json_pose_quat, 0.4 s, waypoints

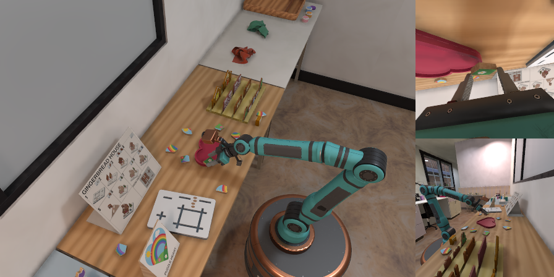R 564 -105 69, 73 -2 -68, 3 100 1, 54. Base. Camera 454 975 1453, 7 -66 -75, -99 -12 1
{"arm": {"position": [0.564, -0.105, 0.069], "rotation": [0.400, 0.016, 0.916, -0.004], "gripper": 0.054}, "base": [0.000, 0.000, 0.000]}

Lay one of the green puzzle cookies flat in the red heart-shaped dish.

{"arm": {"position": [0.545, -0.139, 0.073], "rotation": [0.385, 0.262, 0.878, -0.113]}}
